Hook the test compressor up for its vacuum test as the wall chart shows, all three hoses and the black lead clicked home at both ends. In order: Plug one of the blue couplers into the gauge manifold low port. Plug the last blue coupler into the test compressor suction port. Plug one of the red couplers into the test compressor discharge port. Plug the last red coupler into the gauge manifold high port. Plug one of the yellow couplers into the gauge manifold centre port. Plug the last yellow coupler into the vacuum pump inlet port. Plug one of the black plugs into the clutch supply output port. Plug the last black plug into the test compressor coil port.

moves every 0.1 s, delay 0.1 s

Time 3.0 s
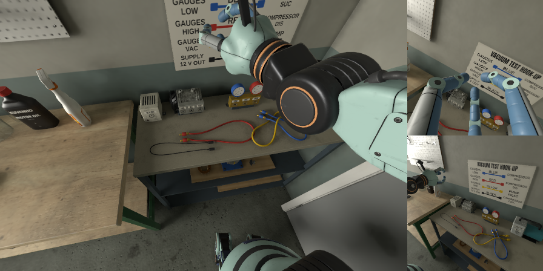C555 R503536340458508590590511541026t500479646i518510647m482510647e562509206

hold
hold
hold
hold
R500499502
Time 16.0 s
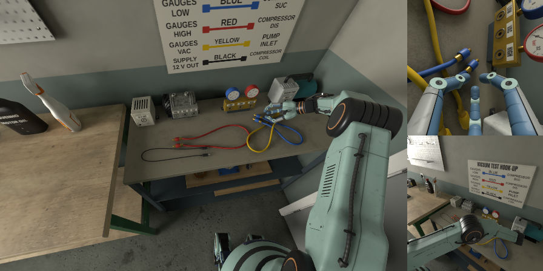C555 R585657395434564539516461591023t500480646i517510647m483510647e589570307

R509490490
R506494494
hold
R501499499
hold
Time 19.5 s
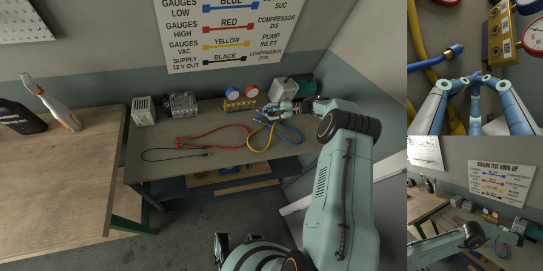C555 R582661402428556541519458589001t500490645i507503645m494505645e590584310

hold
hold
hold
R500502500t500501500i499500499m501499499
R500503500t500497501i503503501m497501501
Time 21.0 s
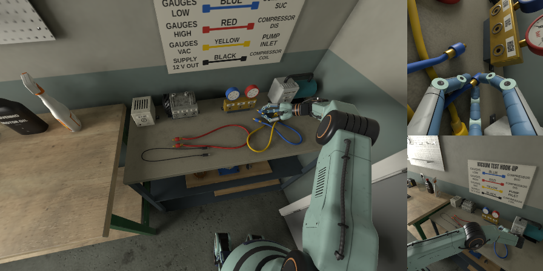C555 R582663402428555542520459589014t500485647i512507647m486509647e590585311

R500502501t500505500m500499500
Rt500501500m502498499
Rt500504498i492496497m507495497
Rt500508496i488493494m511492494
Rt500510495i485492492m513491493
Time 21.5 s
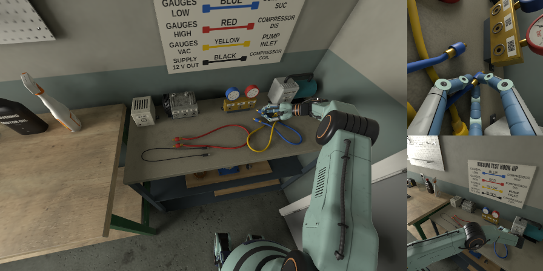C555 R582664402428555542520458589012t500487647i512506648m488509647e590586310

hold
R500502500
R500503500
hold
R500503500
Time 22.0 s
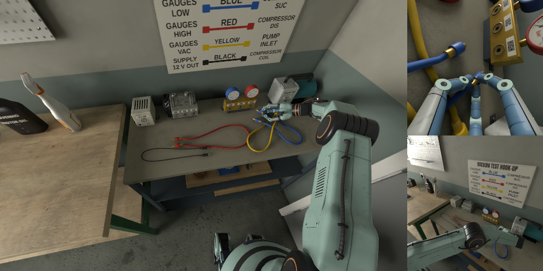C555 R582664403428555542520458589011t500487646i512506648m488509647e590586311

hold
hold
hold
R501499499
R502493499
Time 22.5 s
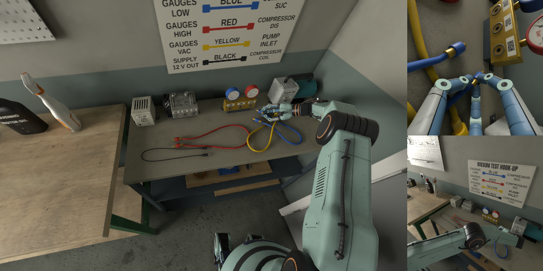C555 R582663402428555542520458589011t500488646i511506648m488509647e590585310

R503485498
R504479498t500506498i492496496m509493495
R503481498
R502487498
R501493499t500506497i496498498m510492495
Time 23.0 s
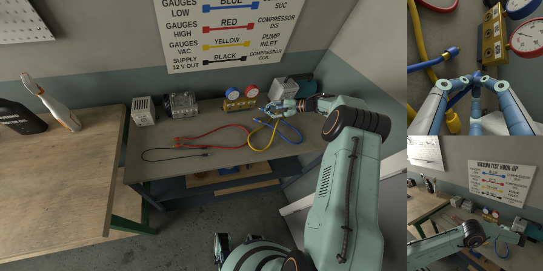C555 R584655401428556542520458589005t500488647i504502644m488509647e590579309

Rt500508496i494498497m511491494
Ri493497496m512491493
Rt500509496
R499499499t500511494i491496494m514489491
R497495495500501500500t500514492i486493491m519487487
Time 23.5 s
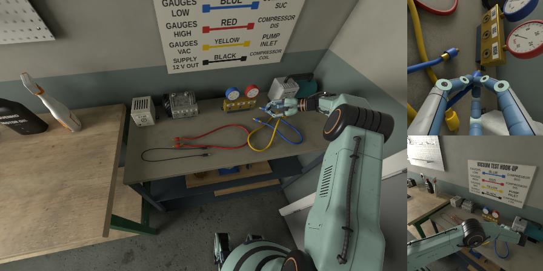C555 R584654401428556542520458589004t500488646i504502644m489509647e590578309

R493489489500502500500t500515492i486492490m520486487
R487479479501504500500
R481472472501506500500
R478469468501506501500
R477470469501507501500
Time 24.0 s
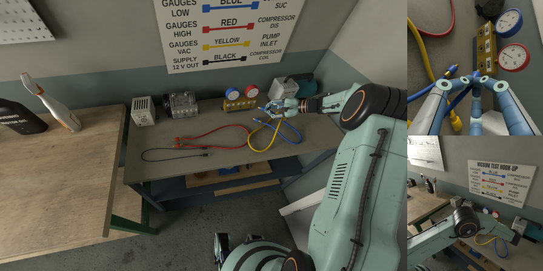C555 R576643390432554550528457586000t500491645i501500642m494507645e584553301

R476478476501510501500
R475487483502513502500t500502501i502502504m500497501
R480495490502512502500
R490499497t500504500i502502504m501496501
R498500500t500507499m505495499
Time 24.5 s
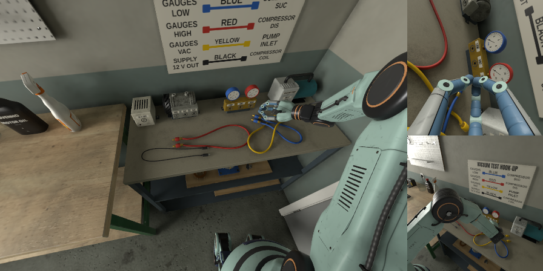C555 R566636382442551563545455577001t500489648i503501646m491506648e575538293

Rt500507497i497498498m507495496
R500500500
R504504501500498500500t500503497i499499498m504497496
R510509503499496499500t500496498i507504500m498501498
R521517507498492499500t500490499i514508501m491505499
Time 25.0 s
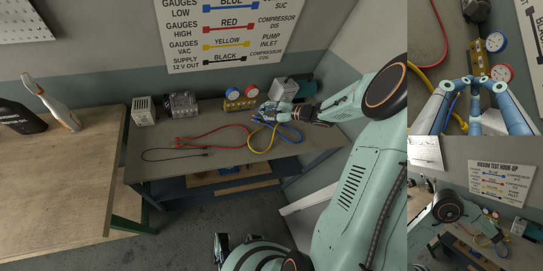C555 R568638382440552561542455579001t500489647i504502645m491505647e577540294

R531524511498487499500t500490500i514508502m491505500
R535530512498486498500t500492500
R534531511498487498500
R525526507498489499500
R516519504498493499500
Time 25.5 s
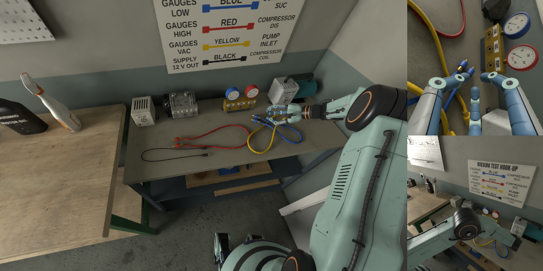C555 R584652387428555542520458589025t500479646i517510647m482510647e590564303

R507510503
hold
R500500500
hold
Rt500502501i497498500m503499500
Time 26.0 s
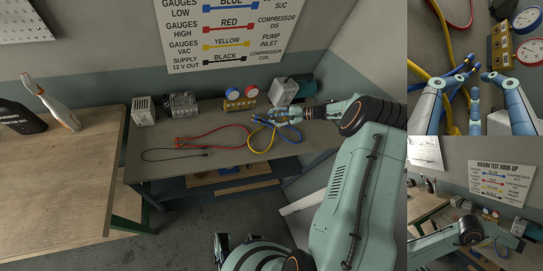C555 R586655388428556540518459589025t500479646i518510647m482510647e592568304

R498500502t500509501i495497500m505497500
R495501504t500505500
R491503506t500506500i495497500m505497500
R488504508t500503499i497498499m503498499
R486504509501500500500t500507497i492496496m508496496
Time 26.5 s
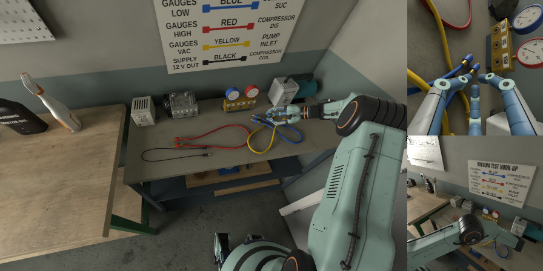C555 R582656390428556540518459589011t500487647i512507647m488507647e590569306

R486504509t500502499i497498499m503498499
R488505507t500505497i492496496m507496496
R492506505t500508496i490494494m510494494
R495507503t500498502i502501502m498501502
R496508502t500499501i500500501m500500501
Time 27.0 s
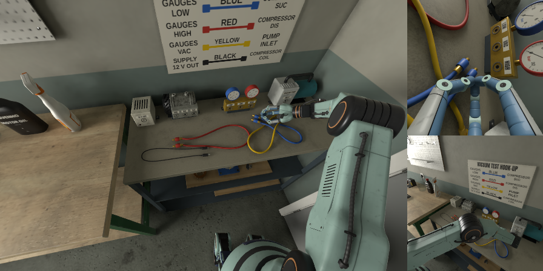C555 R577659394428556541518458589000t500492645i506504644m493504644e587571308

R497507502t500497502i504502502m497502502
R498506502
R501504505
R504502509m499501501
R506501512t500498501
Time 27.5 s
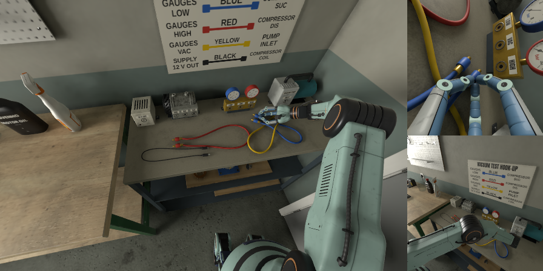C555 R577662396428556541518458589006t500490646i510505646m491506646e588575309

R507501513
R507501512
R505501509
R503501505
hold
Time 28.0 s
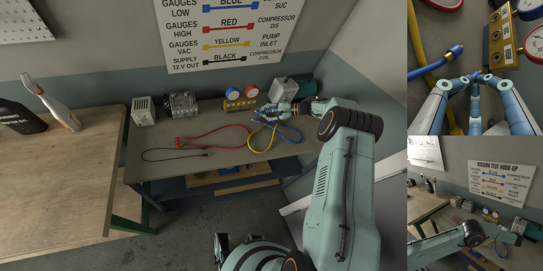C555 R579662401428556541518458589007t500489647i510506646m490506647e589582310

R501501501
Rm500499500
hold
Rt500498501
hold
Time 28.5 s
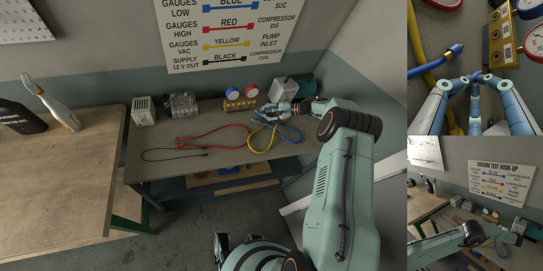C555 R580662401428556541518458589007t500489647i510506646m490506647e589582310

Rm501500499
Rt500497500i501501500m500500499
Rt500492500i505503500m495503499
R500502500500501500500t500491500m495503500
R500502500500502500500t500491501m495503501
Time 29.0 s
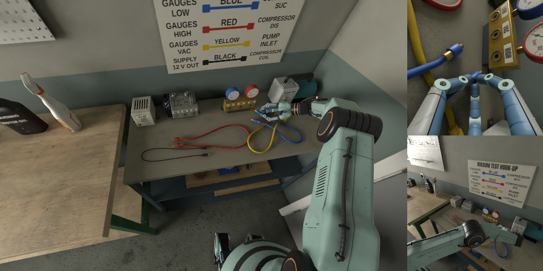C555 R580662401428556541519458589015t500483646i513507646m487507646e589582310

R500502500500503500500
R500502500500503500500
R500503500500502500500t500501500
R500503499499501500500t500504500
R500503500t500504500
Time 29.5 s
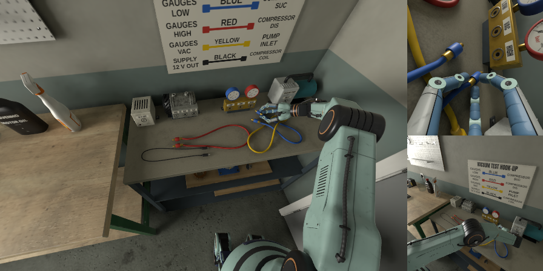C555 R580663401430556544523459588020t500480647i515508646m485509647e588580310

R500503501500501499500t500503500
hold
hold
Rt500501500i499500500m501499500
Rt500504500i496498500m504497500
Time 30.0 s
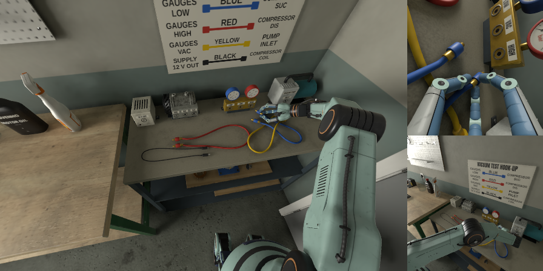C555 R580663401430556545523459588017t500484646i515509646m485509647e588580310

R500502500
Rt500504500i496498500m500499499
Rt500499500i498499500m499499499
Rt500503499i496497498m506495497
Rt500506497i492495495m511492495
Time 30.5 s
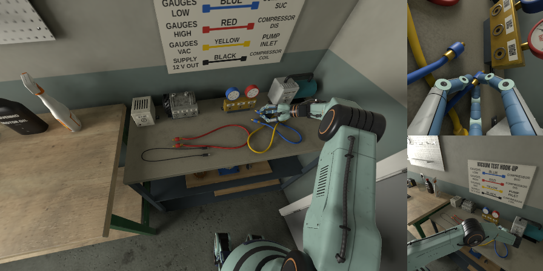C555 R580664401430556545523459588013t500487646i512507647m487509647e588580310

Rt500509496i489493493m514491493
Rm513491493
R500502500i489494494
R500503500
hold
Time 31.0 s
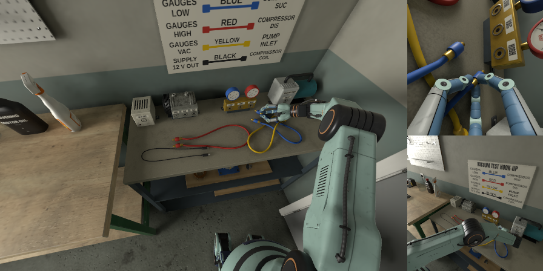C555 R580664401430556545523458588011t500487646i512506646m488509647e588580310

R500503500
hold
hold
hold
R501498500
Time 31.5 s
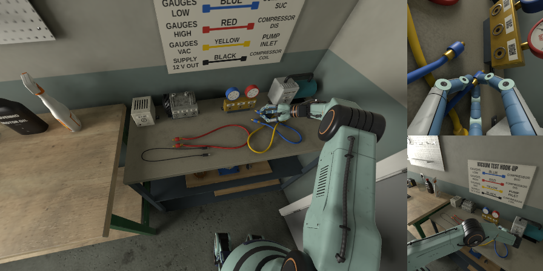C555 R580664401430556545523458588011t500488646i512506646m488509647e588580310

R502493499
R503485498
R503479498t500505497i495498497m509493495
R503481498i499500500
R502487498
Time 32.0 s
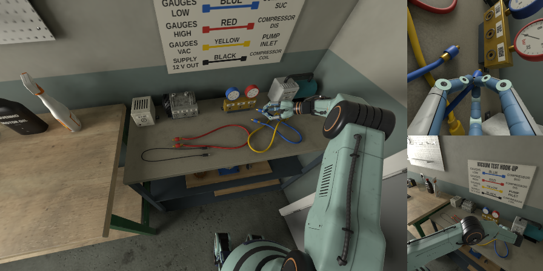C555 R581656400431556545523458588006t500487646i506503643m488509647e588574309

R501494499t500507497i497499499m510492495
Ri496499498m511492494
Rt500508496i495498497m512491493
hold
R500499499t500510495i493497496m514490491
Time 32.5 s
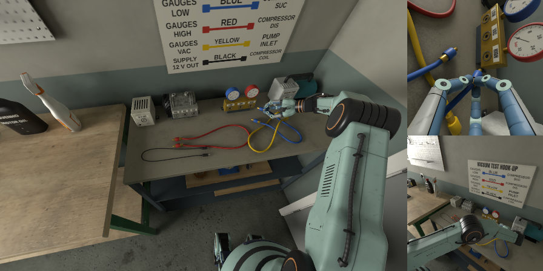C555 R581655400430556545523459588006t500488646i506502643m489509647e588573308

R496496494500502501500t500514493i489495493m518487488
R492493488501505501500i488494492m519487487
R485488477501509501500
R479483468501513501500
R475483466502515501500
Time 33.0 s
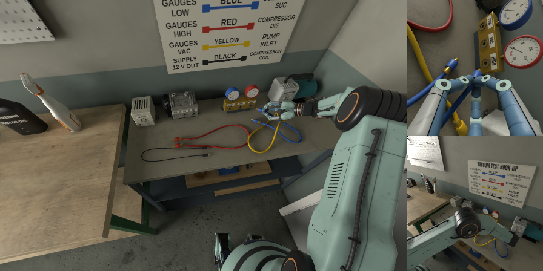C555 R575649391436554555536457583005t500488646i505502643m489509647e583555302

R473486469502515501500
R473492478501516501500
R474496486501517502500
R474499492501517502500
R474500494502517501500
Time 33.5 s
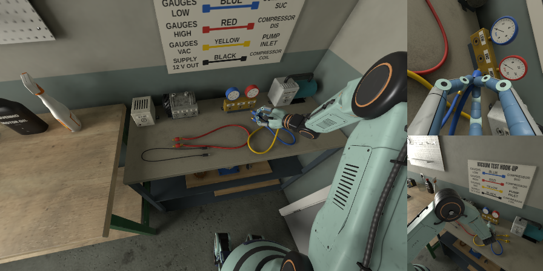C555 R562645381456551574561456566005t500489646i506502643m489509647e571538295

R474501494502517501500
R474501494502518502500
R474501496502517502500
R473504497502516501500
R471510502501512501500
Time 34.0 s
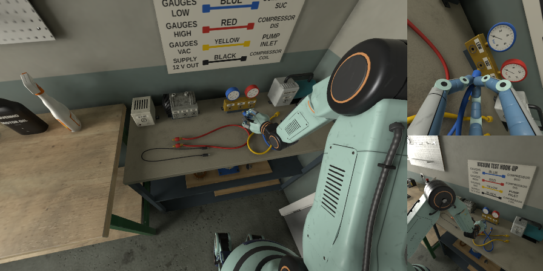C555 R548646379480547586579456542005t500489646i506502643m489509647e556535295

R469516508501507501500
R473517514501503500500
R479515515
R488509512
R495504508
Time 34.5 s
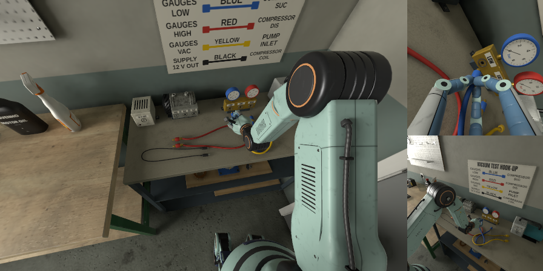C555 R536654385486546588582455537005t500489646i506502643m490509647e546542302

hold
hold
hold
R500499501501501500500
R500500502502502500500
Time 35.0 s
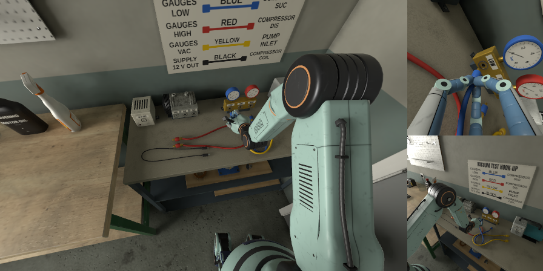C555 R535654386486546588582455536005t500489646i506502643m490509647e546543303

R499500503502502501500
R499500504503503501500
R499501505504503501500
R499502505504503500500
R499500505504503500500
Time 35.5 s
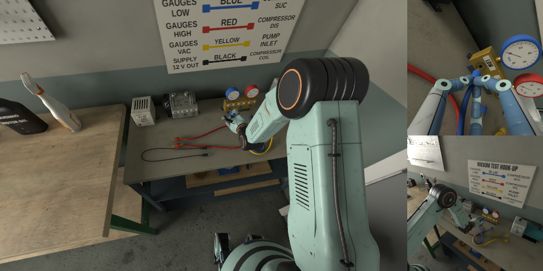C555 R535654388490540591584454529005t500489646i506502643m490509647e544546305

R498500505503502501500
R498500505
R499500505501501500500
R499500505
R499500505
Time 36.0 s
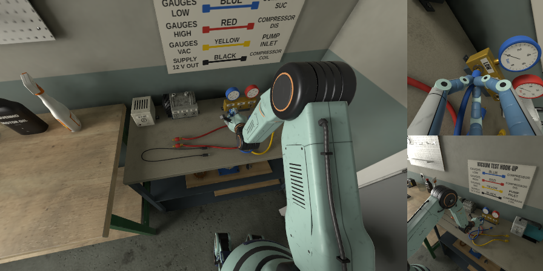C555 R534654391492537593585454526005t500489646i506502643m490509647e543548306

R500500506
R499500507
R499500507
R499500507
R499500508
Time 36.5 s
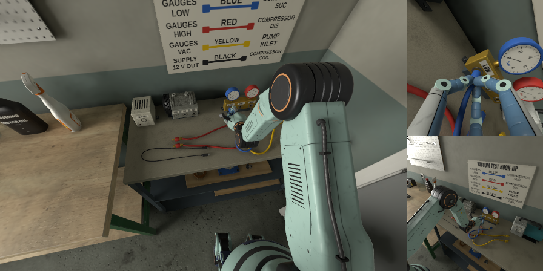C555 R534654393492537592585454526004t500489646i505502642m490509646e543548307

R499500510
R498501511
R498501511
R498501512
R498501512
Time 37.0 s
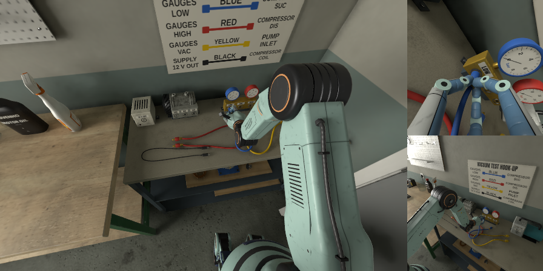C555 R534654396492538592585454526003t500489645i503501641m490509646e542549307

R498501509
R499501508
R499501506
R499501504
R500501502
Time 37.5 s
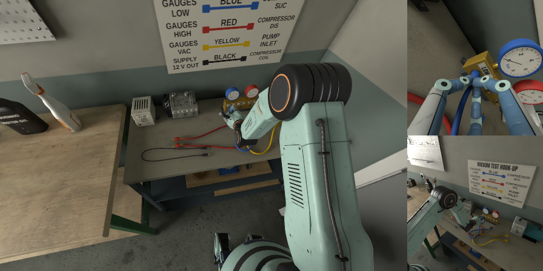C555 R534654395492538592585454526003t500489645i503501641m490509646e542549307

R500501500
R501501498
R501502498i492496495m513487490
R501502497
Rt500513493i491497495m509488493
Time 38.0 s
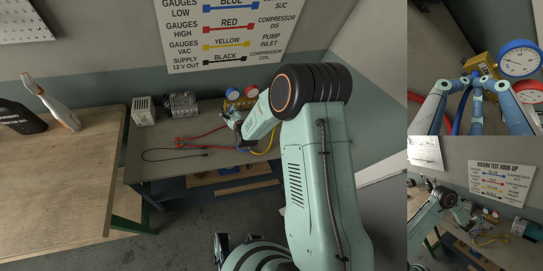C555 R534653394492537593585454526000t500490645i503500641m498508642e543549306

Rt500497501i508507506m495496504
hold
Rm497495503
R501502500m500493501
R501502499
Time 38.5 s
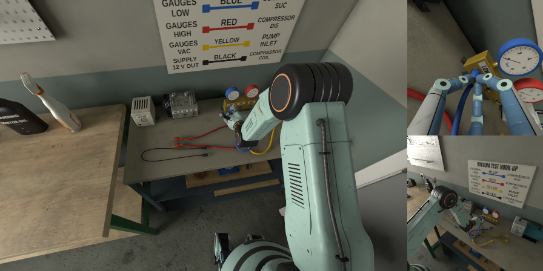C555 R534653394492537593585454526007t500486646i511506647m497508646e542549307

Rt500503499i495498498m501493498
R500502498t500510496i487493493m507489493
Rt500515492i480489487m514486487
Rt500516492i480490488m515485487
Ri484495491
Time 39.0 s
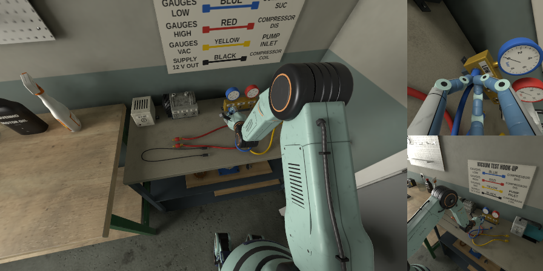C555 R534654393492537593585454526000t500488646i505498642m501508645e543549306

hold
hold
R501501498499500500500t500489501i514512504m482506502
Rt500487500
Rt500486500m483505502
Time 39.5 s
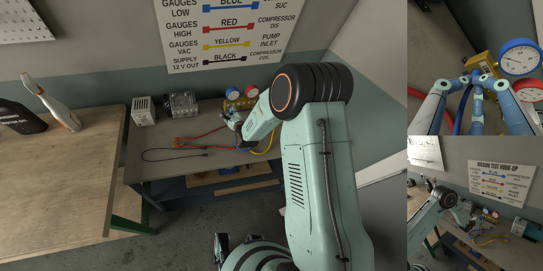C555 R534654393492537592585454526012t500482646i511504645m493511645e543548306

Rt500495500i507507502m488502502
Rt500501501m494499501
Rm498498500
R500499500t500503500
R500498500
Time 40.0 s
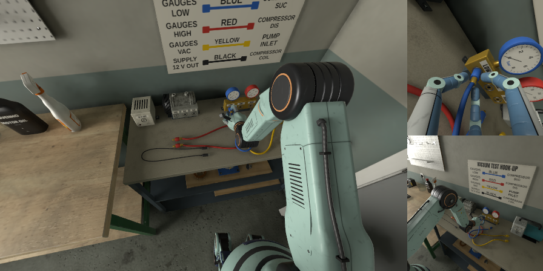C555 R534654393492538592585454526027t500478647i518511647m482511647e543548306

R500494498
R501488495
R503483493500502500500
R506482492499505500500
R510486492497509501500
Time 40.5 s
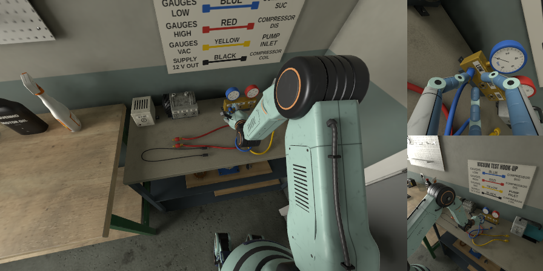C555 R536647390495538592586454524026t500479646i518511647m482511647e543542302

R514492492496513501500
R517498492495516501500
R519503492494518501500
R520506492494518501500
R520508492494518502500
